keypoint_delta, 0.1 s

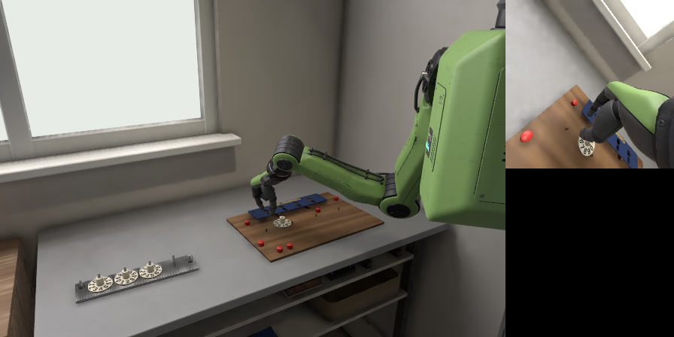R 34 464 944, 15 98 12, -63 0 77, 16, tips 16 25 125, 15 68 126, 6 43 74, -10 40 66. Base. Camera 538, 0 34 94, 100 1 0

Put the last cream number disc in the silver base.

R524501522503498493512498500t500500500i500500500m500500500r500500500
